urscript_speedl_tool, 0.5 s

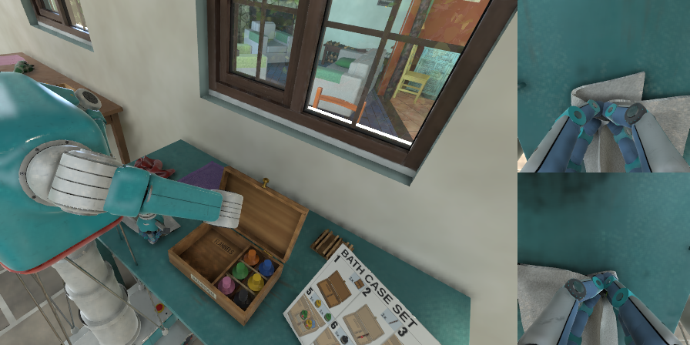R -305 783 580, -1 100 0, -99 -1 -16, 2, tips 0 -4 124, 5 0 127, 0 12 122, -14 0 123. L -489 786 718, 0 100 0, -17 0 98, 5, tips 0 5 123, 5 0 124, 0 -13 122, -12 0 122. Base. Camera 811, 6 61 79, 100 -10 0

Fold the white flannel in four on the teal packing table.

speedl(in_tool([0.002, 0.000, -0.002, 0.00, 0.00, 0.00]), a=5) # right
rq_move(255) # right
set_thumb([0.000, 0.000, 0.000]) # right
set_index([0.000, 0.000, 0.000]) # right
set_middle([0.000, 0.000, 0.000]) # right
set_ring([0.000, 0.000, 0.000]) # right
speedl(in_tool([0.000, 0.001, -0.002, 0.00, 0.00, 0.00]), a=5) # left
rq_move(255) # left
set_thumb([0.000, 0.000, 0.000]) # left
set_index([0.000, 0.000, 0.000]) # left
set_middle([0.000, 0.000, 0.000]) # left
set_ring([0.000, 0.000, 0.000]) # left
set_base([0.000, 0.000, 0.000])
